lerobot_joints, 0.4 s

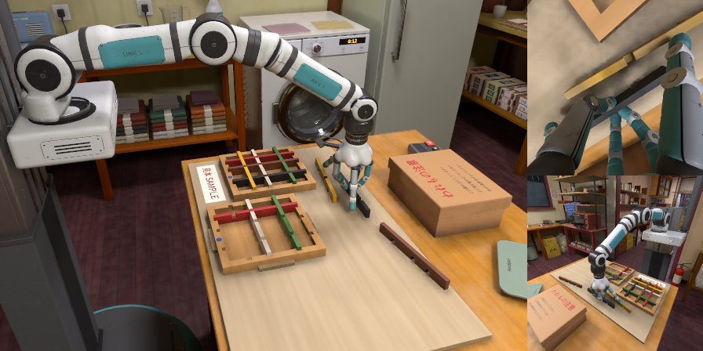R joints 6 77 45 5 58 -7, 773 -51 40, -1 7 -100, 100 -2 -1, 6, tips 0 -11 146, 104 -34 137, 6 10 146, -6 10 146, -102 -33 138. Torso joints 784. Base. Camera 277 -1018 710, 21 83 -51, 97 -25 -1
{"j1.pos": 5.7, "j2.pos": 77.0, "j3.pos": 45.3, "j4.pos": 5.0, "j5.pos": 58.4, "j6.pos": -7.0, "grip.pos": 4, "thumb_x.pos": 0.0, "thumb_y.pos": -10.5, "thumb_z.pos": 146.2, "index_x.pos": 104.4, "index_y.pos": -33.7, "index_z.pos": 136.7, "middle_x.pos": 6.2, "middle_y.pos": 9.8, "middle_z.pos": 146.2, "ring_x.pos": -6.0, "ring_y.pos": 9.9, "ring_z.pos": 145.9, "little_x.pos": -102.3, "little_y.pos": -33.4, "little_z.pos": 138.2, "t1.pos": 784.3, "forward.pos": 0.0, "left.pos": 0.0, "turn_left.pos": 0.0}

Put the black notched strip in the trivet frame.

{"j1.pos": 6.0, "j2.pos": 71.0, "j3.pos": 51.6, "j4.pos": 5.1, "j5.pos": 57.6, "j6.pos": -5.8, "grip.pos": 7, "thumb_x.pos": 0.0, "thumb_y.pos": 16.3, "thumb_z.pos": 126.2, "index_x.pos": 97.5, "index_y.pos": -31.8, "index_z.pos": 141.4, "middle_x.pos": -7.6, "middle_y.pos": -10.5, "middle_z.pos": 129.1, "ring_x.pos": 6.8, "ring_y.pos": -9.4, "ring_z.pos": 129.4, "little_x.pos": -100.9, "little_y.pos": -32.4, "little_z.pos": 139.6, "t1.pos": 784.3, "forward.pos": 0.1, "left.pos": 0.0, "turn_left.pos": 0.0}
